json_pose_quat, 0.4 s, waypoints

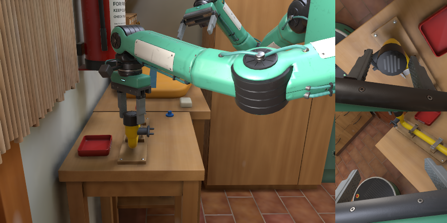R 407 -411 323, 41 66 -63, 70 -67 -25, 110. L 660 -143 129, 0 0 -100, 57 -82 0, 62. Base. Camera 732 661 428, -20 -92 -33, -98 21 1
{"right": {"position": [0.407, -0.411, 0.323], "rotation": [0.269, -0.849, -0.306, -0.336], "gripper": 0.110}, "left": {"position": [0.660, -0.143, 0.129], "rotation": [0.001, -0.954, -0.301, 0.000], "gripper": 0.062}, "base": [0.000, 0.000, 0.000]}

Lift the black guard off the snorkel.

{"right": {"position": [0.408, -0.411, 0.323], "rotation": [0.268, -0.849, -0.307, -0.336]}, "left": {"rotation": [0.000, -0.993, 0.118, -0.001], "gripper": 0.061}}
